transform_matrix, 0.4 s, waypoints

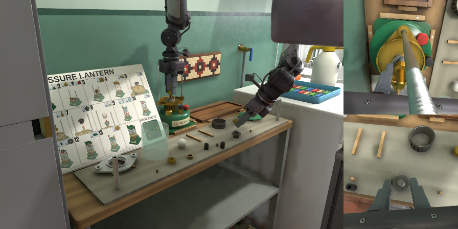R 308 -66 71, 57 14 -81, 23 -97 -1, 32. L 587 32 154, 0 1 -100, -100 3 0, 26. Base. Camera -243 740 433, 72 -61 -33, -65 -76 0
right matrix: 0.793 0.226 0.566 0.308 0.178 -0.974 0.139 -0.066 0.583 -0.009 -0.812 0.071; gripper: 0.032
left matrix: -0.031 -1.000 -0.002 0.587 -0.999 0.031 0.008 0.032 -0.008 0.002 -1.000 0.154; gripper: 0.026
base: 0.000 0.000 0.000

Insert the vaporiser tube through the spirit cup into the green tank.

right matrix: 0.793 0.226 0.566 0.309 0.178 -0.974 0.139 -0.066 0.583 -0.009 -0.812 0.071
left matrix: -0.031 -1.000 -0.002 0.587 -0.999 0.031 0.009 0.033 -0.008 0.003 -1.000 0.145; gripper: 0.020
